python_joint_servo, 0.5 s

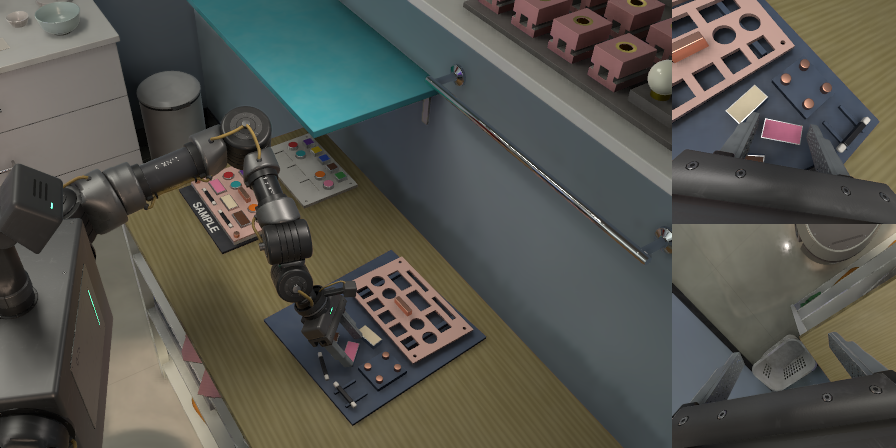R joints -18 134 22 114 -69 37 136, 417 -451 257, 0 0 -100, 0 100 0, 110. L joints 99 27 -115 112 -47 -30 -37, 586 123 36, 52 -24 -82, -41 -91 0, 62. Torso joints 621. Base. Camera 421 -803 1289, 10 71 -69, 99 -14 0
right.servo_j([-0.306, 2.340, 0.381, 1.985, -1.202, 0.641, 2.381])
right.gripper.move(0.110)
left.servo_j([1.725, 0.478, -2.005, 1.954, -0.825, -0.518, -0.647])
left.gripper.move(0.062)
torso.move(0.621)
base.move(0.000, 0.000, 0.000)

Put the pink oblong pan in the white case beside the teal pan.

left.servo_j([1.707, 0.478, -2.009, 1.947, -0.812, -0.532, -0.663])
left.gripper.move(0.056)
